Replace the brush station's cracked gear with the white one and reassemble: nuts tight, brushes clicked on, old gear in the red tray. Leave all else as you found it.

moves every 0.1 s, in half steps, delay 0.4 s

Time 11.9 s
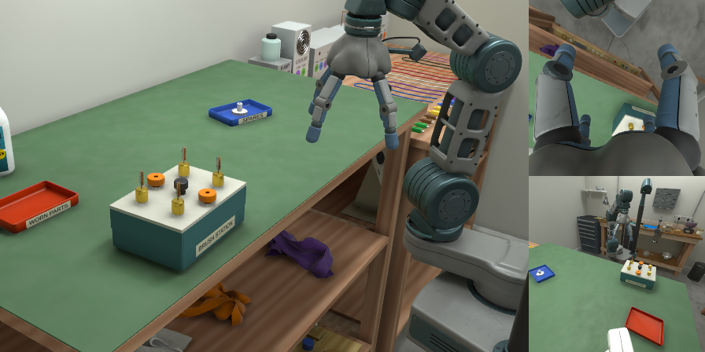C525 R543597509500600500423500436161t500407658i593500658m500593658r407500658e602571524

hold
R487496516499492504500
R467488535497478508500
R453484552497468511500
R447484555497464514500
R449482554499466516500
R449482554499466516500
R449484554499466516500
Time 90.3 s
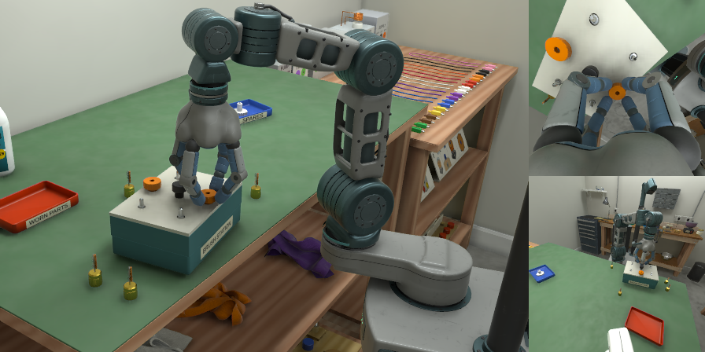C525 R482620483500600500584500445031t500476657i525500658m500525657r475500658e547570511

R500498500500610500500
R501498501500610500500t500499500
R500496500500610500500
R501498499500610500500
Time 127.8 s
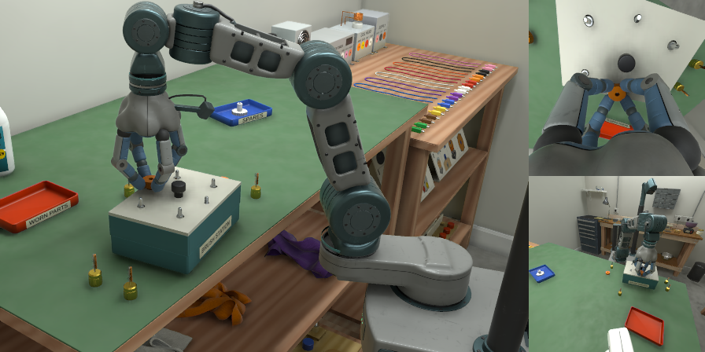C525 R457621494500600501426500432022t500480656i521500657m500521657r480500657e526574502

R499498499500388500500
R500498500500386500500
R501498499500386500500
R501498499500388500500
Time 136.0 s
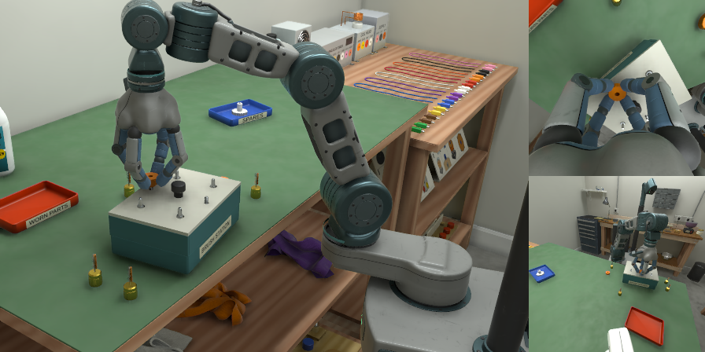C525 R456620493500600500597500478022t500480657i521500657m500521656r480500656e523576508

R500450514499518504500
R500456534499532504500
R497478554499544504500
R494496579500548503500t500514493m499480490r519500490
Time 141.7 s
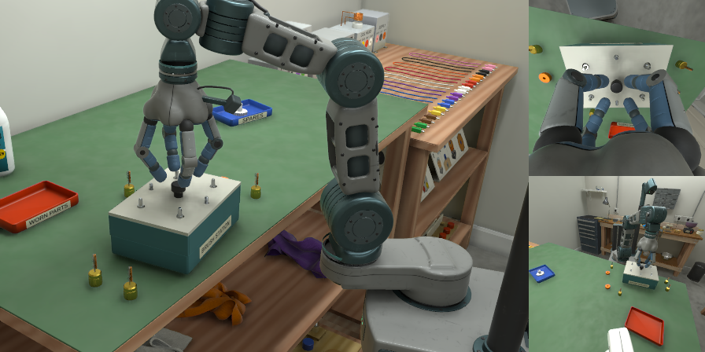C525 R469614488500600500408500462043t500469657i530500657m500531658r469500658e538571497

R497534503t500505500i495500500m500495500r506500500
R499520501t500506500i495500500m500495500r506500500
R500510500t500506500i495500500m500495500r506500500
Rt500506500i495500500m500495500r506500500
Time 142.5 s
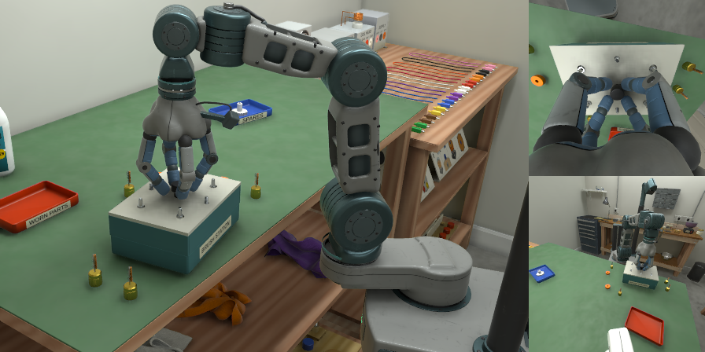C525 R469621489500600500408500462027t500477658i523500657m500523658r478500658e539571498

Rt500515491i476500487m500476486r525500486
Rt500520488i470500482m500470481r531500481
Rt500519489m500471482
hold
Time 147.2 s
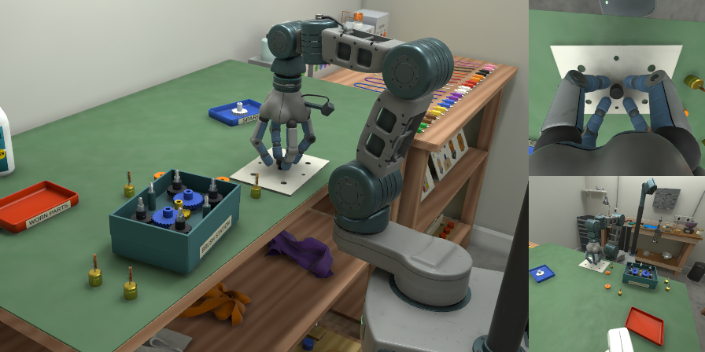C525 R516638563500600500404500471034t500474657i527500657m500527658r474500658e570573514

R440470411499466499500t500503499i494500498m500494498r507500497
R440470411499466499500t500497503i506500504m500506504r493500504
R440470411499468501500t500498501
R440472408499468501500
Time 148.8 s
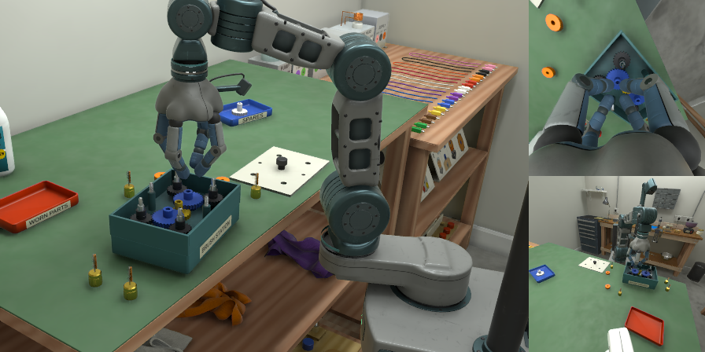C525 R472616497500600501463500407021t500480657i520500657m500520658r480500657e542571505

R501500501500500500500
hold
hold
hold
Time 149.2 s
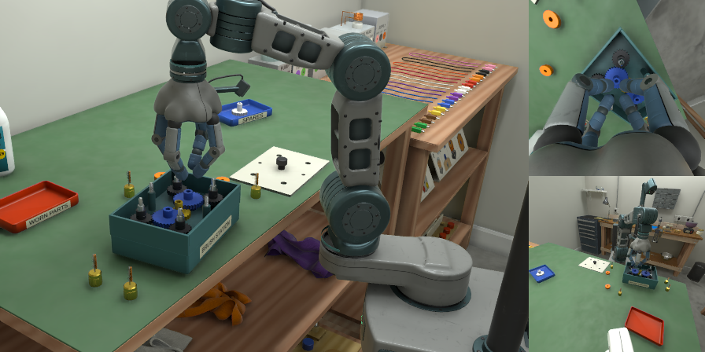C525 R472616497499600500463500407021t500480657i520500657m500520658r480500657e542571505

R500534503
R501566504
R503560503500500497500
R503536500
R500516500
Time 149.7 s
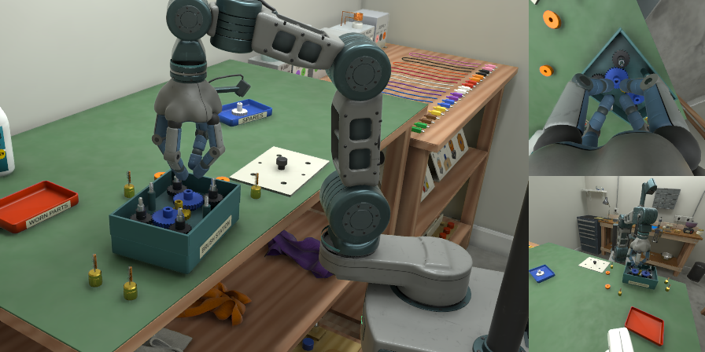C525 R472616497499600500463500407021t500480657i520500657m500520658r480500657e542571505

hold
hold
hold
Rt500504500i495500500m500496500r504500500
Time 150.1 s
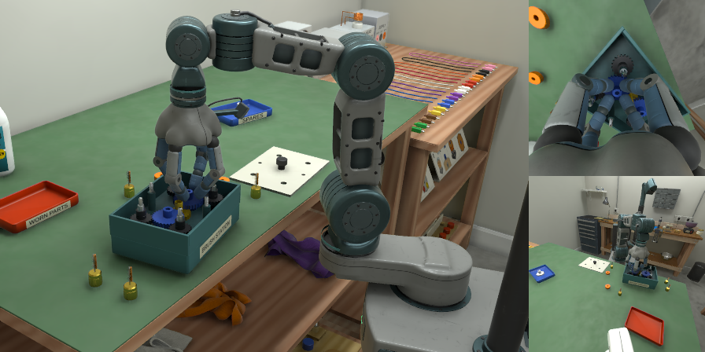C525 R473628497501600500463500407021t500480657i520500657m500520657r480500657e543570506

hold
Rt500504500i495500500m500495500r505500500
Rt500504500i495500500m500501500r505500500
R500502500t500501500i497500499m500497499r502500499
Rt500504497i492500495m500491495r508500495
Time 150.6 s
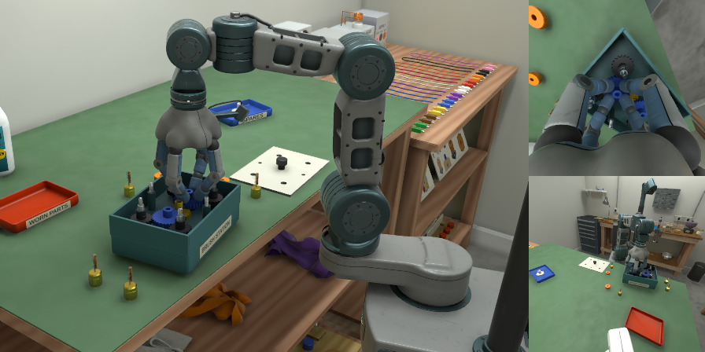C525 R473628497500600500463500407017t500482657i518500657m500518657r482500657e544570506

Rt500508495i486500492m500484492r513500492
Rt500509495i485500491m500484491r515500491
Rt500508496m500485492r515500492
hold
Ri486500493r514500493
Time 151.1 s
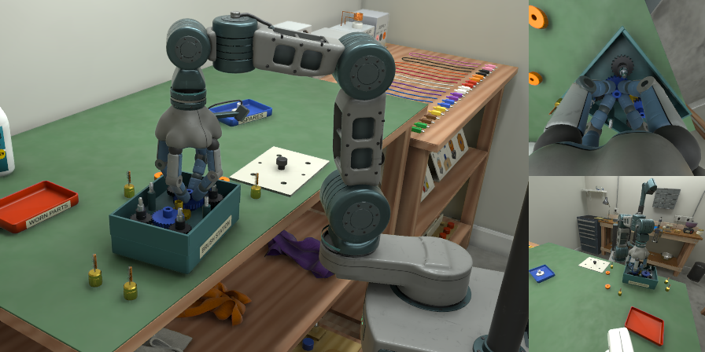C525 R473628497500600500463500407014t500484657i516500658m500517658r483500658e544570506

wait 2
R500456500
R500414503
R500410511500500503500
R499432524
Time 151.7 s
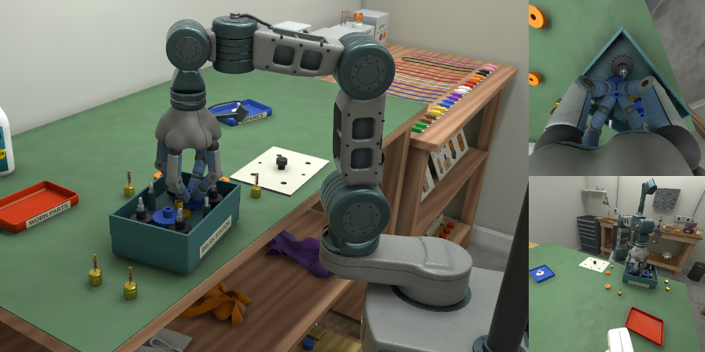C525 R473628497501600500463500407012t500485656i515500657m500516657r484500657e544570506

R497456545
R497480565
R495502583
R495520595
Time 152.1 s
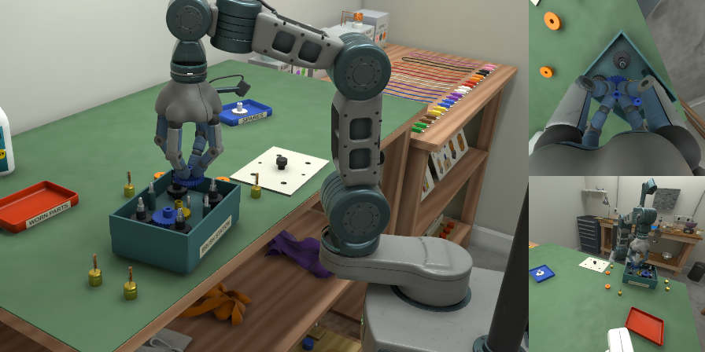C525 R472615498499600500463500407012t500485656i515500657m500516657r484500657e541571505

R495536598
R494546593
R495552589
R495556586
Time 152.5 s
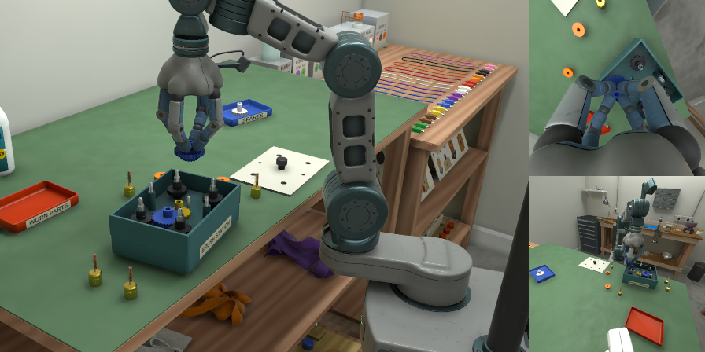C525 R472609511499600500463500407012t500485656i515500657m500516657r484500657e539571510

R495558586
R495560583
R497562571
R498562552500500500500
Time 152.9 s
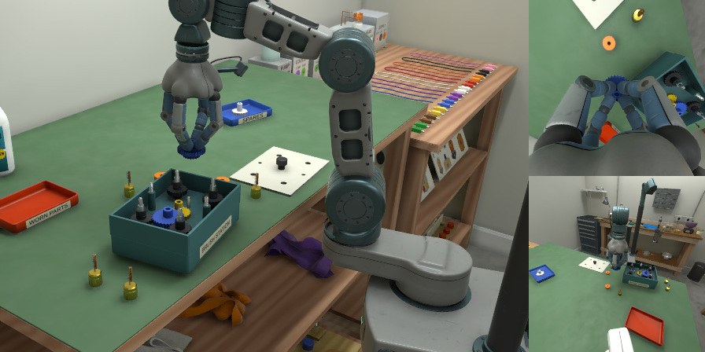C525 R470619531500600500463500407012t500485656i515500657m500516657r484500657e539571518

R498550527
R500534508
R500514500
hold
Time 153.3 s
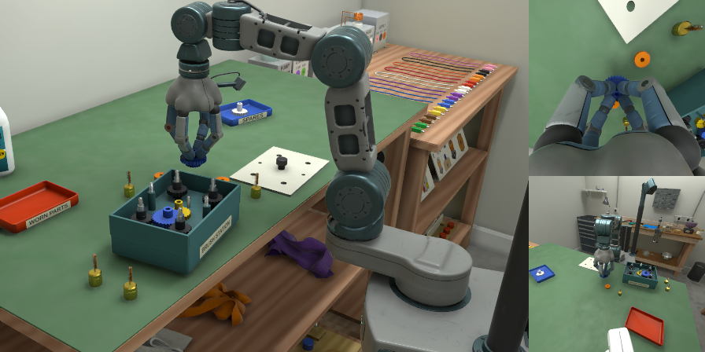C525 R470632548500600500463500407012t500485656i515500657m500516657r484500657e538572525

R500504500
hold
Rt500506498i489500495m500489495r511500495
R500502500t500502499i496500498m500496498r504500498
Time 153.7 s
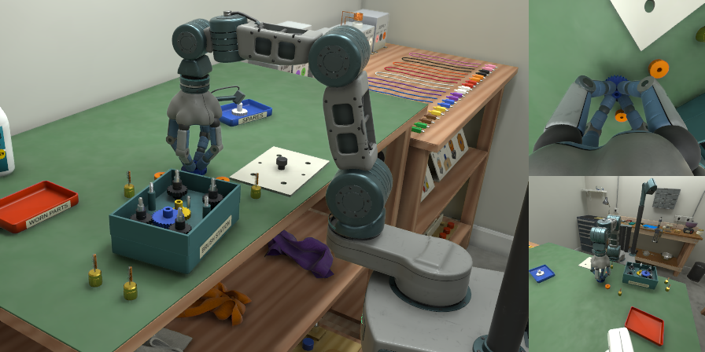C525 R469639552500600500463500407012t500485656i515500657m500516657r484500657e537572527

R500500500t500499500i501500500m500501500r499500500
Rt500497500i503500500m500503500r497500500
R499500499t500496500i504500500m500504500r496500500
R499496499
R499492499t500499500m500502500r498500500
Rt500499500i503500500m500501500
Rt500498500m500501500r499500500
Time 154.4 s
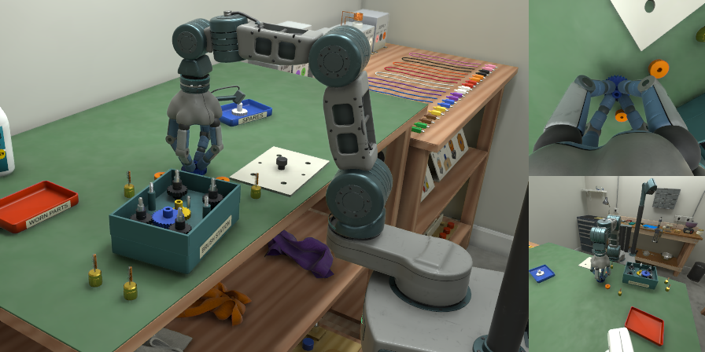C525 R469639552500600500463500407015t500483657i516500657m500517657r482500657e537572527

hold
Rm500501500
R501494499
R500462486t500502499i495500498m500495498r505500498
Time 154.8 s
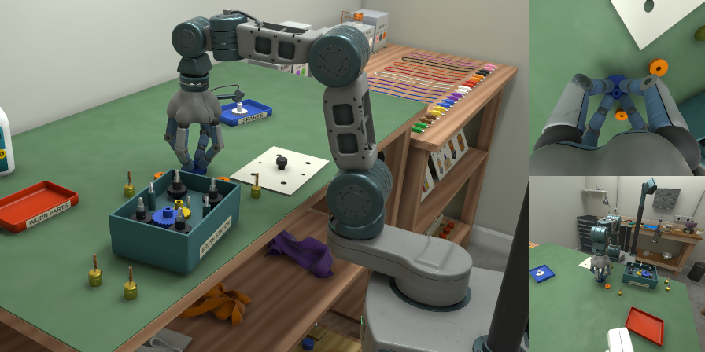C525 R469638552500600500463500407021t500480657i520500657m500520657r479500657e537572527

R499430467t500501500i499500500m500499500r501500500
R497424441t500502499i496500498m500496498r504500498e499496467
R496436417t500505498i492500496m500492496r508500496
R493446402t500498501i502500501m500502501r498500501
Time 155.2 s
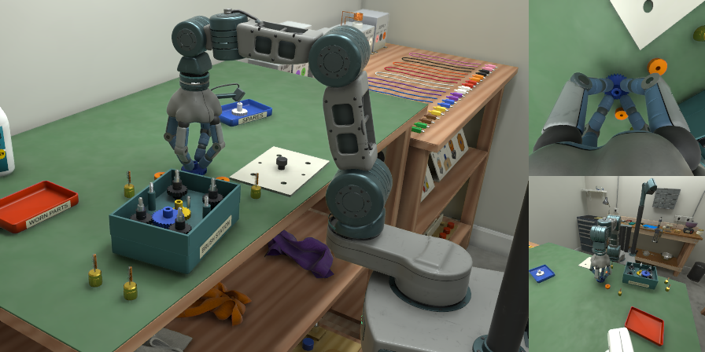C525 R469637552500600500463500407024t500479657i521500657m500521657r479500657e537572527

R493450400t500500501i499500500m500499500r501500500
R495456398t500503499i495500498m500495498r506500498
R496464394t500508496i488500494m500488494r512500494
R495478393t500498502i505500503m500505503r495500503
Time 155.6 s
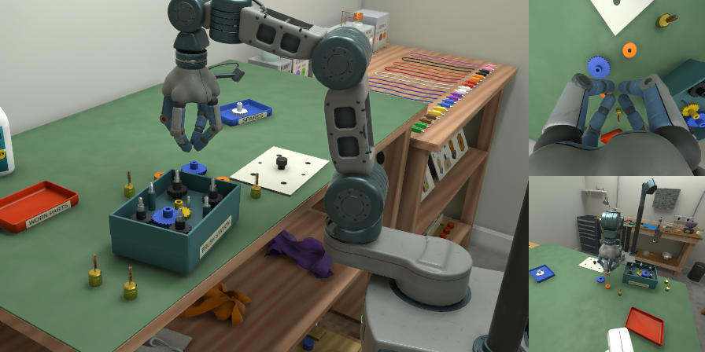C525 R469622537499600500463500407014t500482655i515500654m500515654r485500654e538572521

R493490391t500495503r491500504
R493500388
R493508388
R493516391
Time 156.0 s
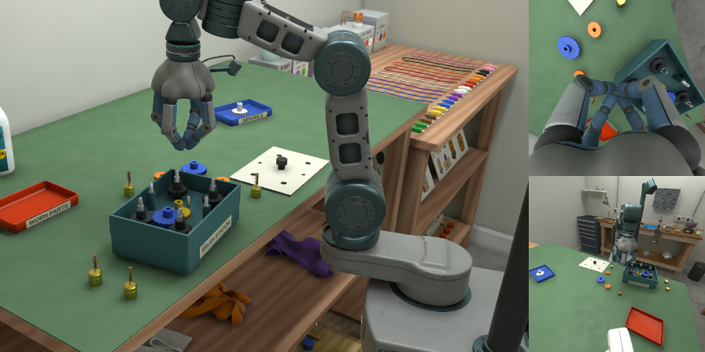C525 R468613515500600501463500407007t500486654i511500653m500512653r489500653e536571512

R495522401
R497516438
R500506477
hold
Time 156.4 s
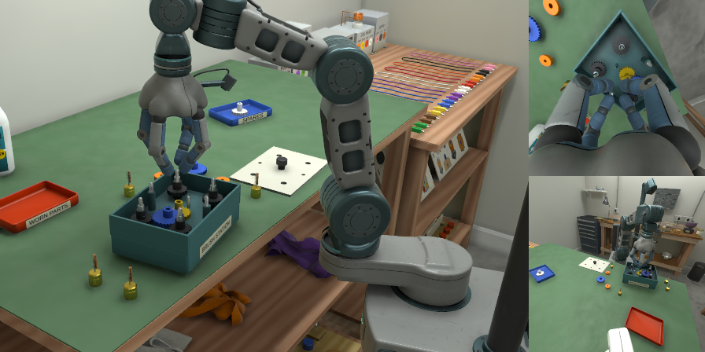C525 R466614491500600501463500407021t500480657i520500658m500520658r480500657e534572503

hold
hold
hold
hold
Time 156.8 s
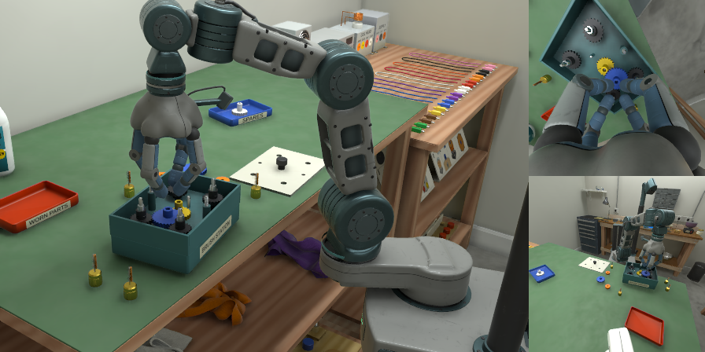C525 R466616480500600500463500407021t500480657i520500658m500520658r480500657e533572497

hold
R499534501
R500564503
R500558503
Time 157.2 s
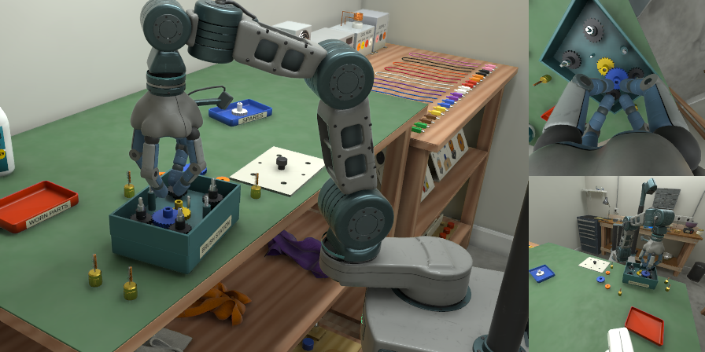C525 R466616480500600500463500407021t500480657i520500658m500520658r480500657e533572497

R501536501
R500516500
hold
hold
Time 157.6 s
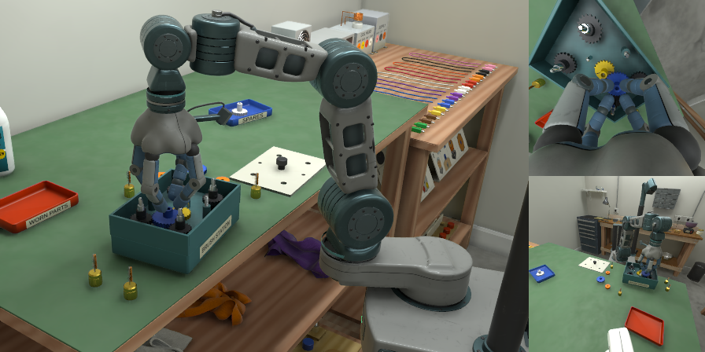C525 R466625481500600500463500407021t500480657i520500658m500520658r480500657e534572498

R501502501t500503501i495500500m500494500r504500500
hold
Rt500504501i494500500m500494500r504500501
Rt500499500i497500500m500500499r504500501
Rt500503498i495500497m500494497r504500498
